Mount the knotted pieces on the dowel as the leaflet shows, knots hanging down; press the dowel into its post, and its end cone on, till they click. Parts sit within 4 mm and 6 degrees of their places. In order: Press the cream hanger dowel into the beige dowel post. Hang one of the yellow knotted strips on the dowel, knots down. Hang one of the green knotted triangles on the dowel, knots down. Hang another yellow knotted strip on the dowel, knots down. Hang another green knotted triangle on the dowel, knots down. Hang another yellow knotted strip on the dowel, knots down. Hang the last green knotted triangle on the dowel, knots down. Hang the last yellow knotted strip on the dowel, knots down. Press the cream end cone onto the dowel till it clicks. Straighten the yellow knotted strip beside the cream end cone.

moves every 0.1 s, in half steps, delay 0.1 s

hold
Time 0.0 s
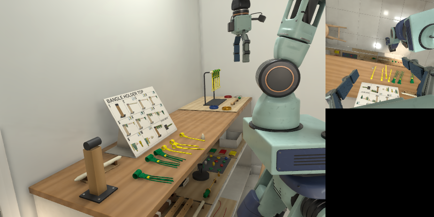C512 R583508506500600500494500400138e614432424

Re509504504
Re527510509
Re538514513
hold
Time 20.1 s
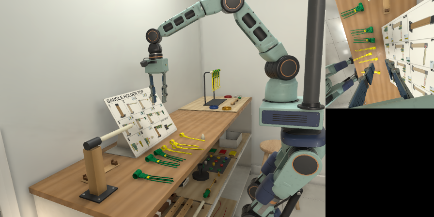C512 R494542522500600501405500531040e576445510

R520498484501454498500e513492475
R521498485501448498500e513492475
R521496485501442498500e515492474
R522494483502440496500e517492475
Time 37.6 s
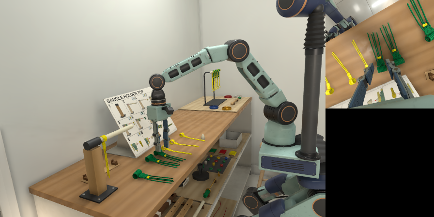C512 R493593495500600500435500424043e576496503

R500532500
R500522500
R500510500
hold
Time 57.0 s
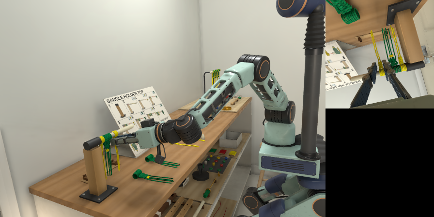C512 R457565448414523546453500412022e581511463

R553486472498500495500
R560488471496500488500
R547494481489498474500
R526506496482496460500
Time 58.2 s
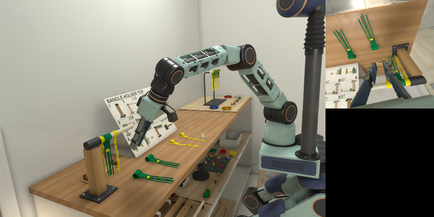C512 R474567445465592516463502407022e572505484

R508522506478496454500
R508528508482496456500
R508550508484496461500
R508576508487498469500
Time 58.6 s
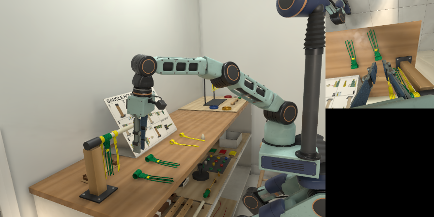C512 R475573446491600504466500406022e557523484

R506580507491500479500
R502568501
R502540501
R500516500
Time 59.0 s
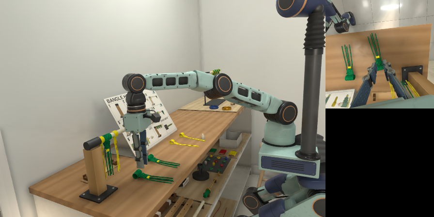C512 R476587446500600500467500406022e553528486

hold
hold
hold
R501524507500500500521
R501548513500502500500
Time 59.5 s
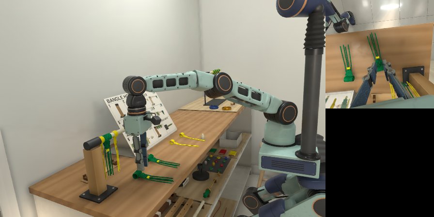C512 R476588447500600500467500406022e554527487

R500550511
R500538504
R500520500
hold
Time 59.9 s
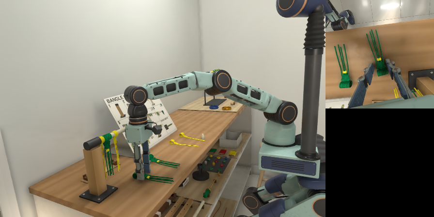C512 R476597448500600500466500406043e554526490

hold
hold
R498500499500500500460
R498500499500500500460
R500500500500500500460
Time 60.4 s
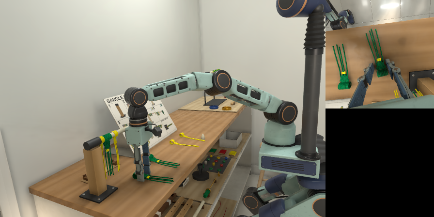C512 R476597448500600500466500406035e553526489

R502500501500500500465
hold
hold
R500496500
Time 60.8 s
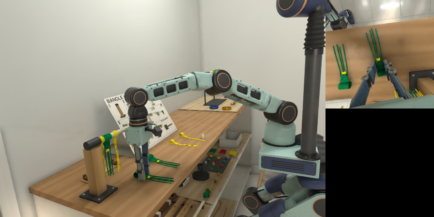C512 R476597448500600500466500406026e554526490

R500472500501500503500
R499442502505500509500
R499418508512502524500
R499410513518504540500
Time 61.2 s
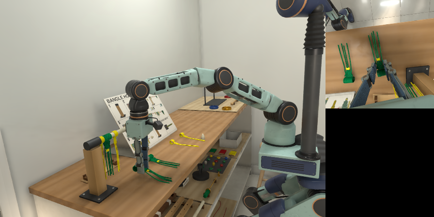C512 R476587449492600504465501406026e558518489

R500410522521504548500
R503420529523504549500
R505440545523506549500e589420509
R510458558523506549500
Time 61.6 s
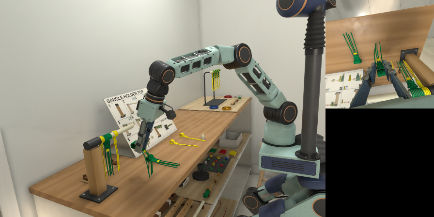C512 R476570456457588520461502408025e578497491

R514476571525506549500
R520488578525506549500
R522496583523504549500
R520498582524504547500
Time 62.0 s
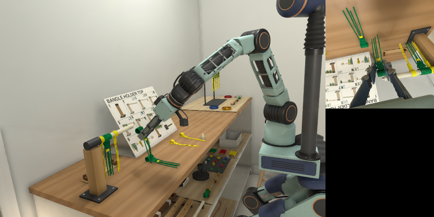C512 R480567472430562535457502410025e596487492

R509500573524506547500
R495502559523506549500
R477502536520506545500
R464502513518504540500
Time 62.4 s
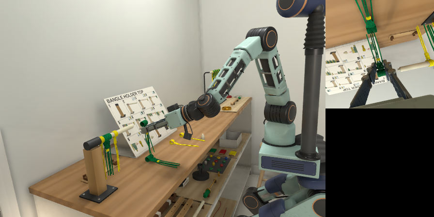C512 R479567485415529545454501411025e595489486

R474502500512502524500
hold
hold
hold
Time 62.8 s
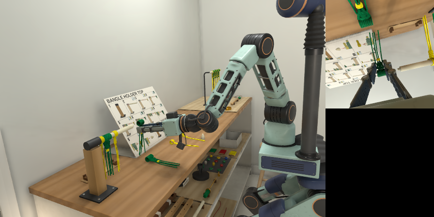C512 R476567485413517546453500412025e591493482

R499502502
hold
hold
hold
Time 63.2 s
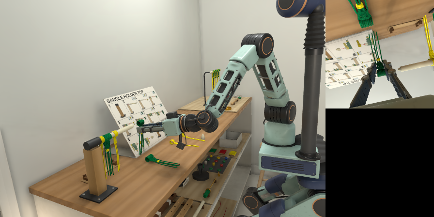C512 R476567485413517546453500412025e591493482

hold
hold
hold
hold
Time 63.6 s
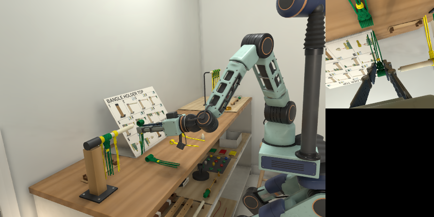C512 R476567485413517546453500412025e591493482

hold
R491498479
R482496460
R480496455
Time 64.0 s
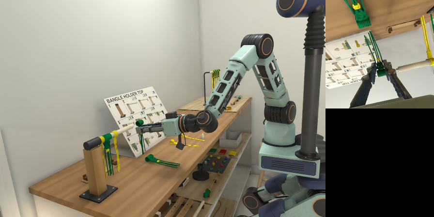C512 R473567480413518547452500412025e590494480

R479496461
R481498466
R481500466
R475500455
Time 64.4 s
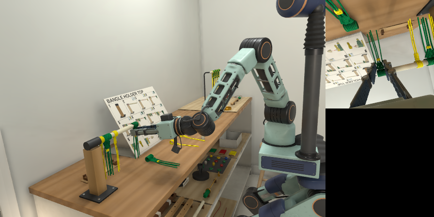C512 R470566473413517547453500412025e587498476

R467500443
R463502439
R465500442
R473500454
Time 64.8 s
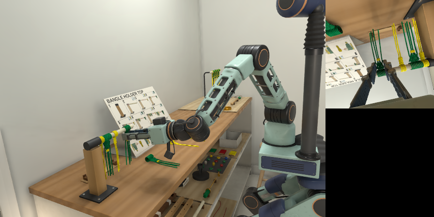C512 R463566461414518547452500412025e582505470

R481502468
R486502477
R488502482
R494502489
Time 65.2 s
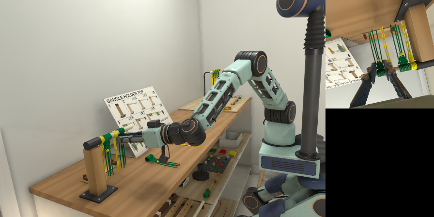C512 R459566455413517547452500412025e579509468

hold
hold
hold
hold
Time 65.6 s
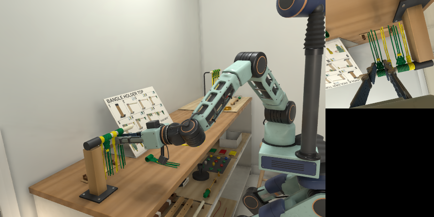C512 R459566455413517547453500412025e579509468

hold
R500502500500500500516
hold
hold
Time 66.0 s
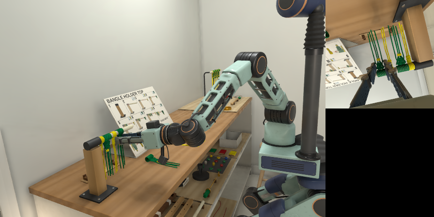C512 R459566455413517547453500412040e579509467

hold
hold
R501498503
R506498500
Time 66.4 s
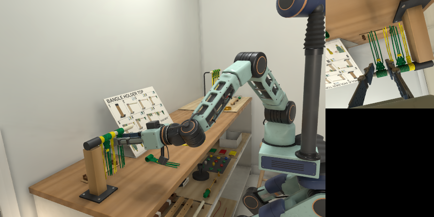C512 R459566455413517547453500412042e579509468

R523494492
R543492481499500497500
R566490482497500492500
R578492500492500484500
